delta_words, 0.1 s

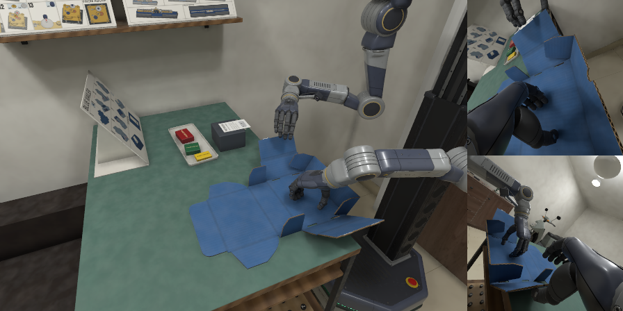R 180 466 777, -15 81 -56, -20 -58 -79, 61, tips 14 8 124, 21 84 125, 4 84 125, -12 85 122, -28 87 109. L 219 569 575, -1 100 0, 66 1 -75, 54, tips 15 -12 124, 21 -82 126, 4 -81 125, -12 -82 122, -27 -84 109. Base. Camera 1387, -1 57 82, 100 2 0

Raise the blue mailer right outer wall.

R right 12 up 23 near 35 tipaway 0 close 2t500501500i500500500m500500500r500500500l500500500 L right 3 down 14 near 1 tipnear 1 tipright 1 open 9t498505500i501497500m499494501r500500500 B500500500
